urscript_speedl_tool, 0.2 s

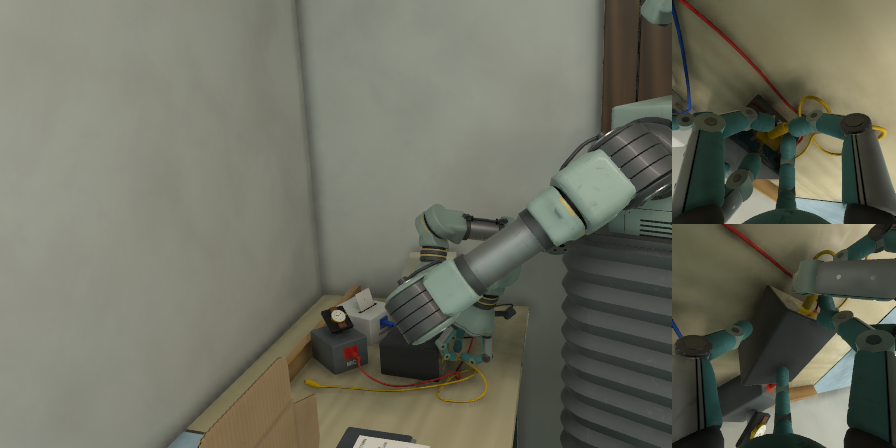R 157 542 1178, -18 91 -37, -39 -41 -83, 81, tips 0 -48 147, 52 18 146, -38 19 147. L 211 585 1126, -30 92 24, 72 38 -58, 18, tips 0 14 128, 17 -10 133, -17 -4 132. Base. Camera 625, -2 24 97, 100 8 0

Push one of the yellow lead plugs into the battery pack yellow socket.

speedl(in_tool([-0.030, 0.009, -0.084, 0.00, 0.00, 0.00]), a=5) # right
rq_move(119) # right
set_thumb([0.000, 0.000, 0.000]) # right
set_index([-0.023, 0.018, 0.000]) # right
set_middle([-0.011, 0.013, -0.001]) # right
speedl(in_tool([0.001, -0.003, -0.043, 0.00, 0.00, 0.00]), a=5) # left
rq_move(172) # left
set_thumb([0.000, 0.020, 0.001]) # left
set_index([-0.013, 0.013, -0.002]) # left
set_middle([-0.009, -0.027, -0.003]) # left
set_base([0.000, 0.000, 0.00])
